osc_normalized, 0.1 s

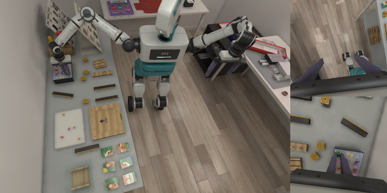R 72 -715 92, 0 0 -100, 16 -99 0, 15. L 379 276 425, 0 0 -100, 0 -100 0, 128. Base. Camera 925 -304 1121, -50 15 -85, 11 99 10

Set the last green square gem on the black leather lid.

[0.000, 0.001, -0.019, 0.000, 0.000, 0.000, 0.80, 0.000, 0.000, 0.000, 0.000, 0.000, 0.000, -1.00, 0.000, 0.000, 0.000]
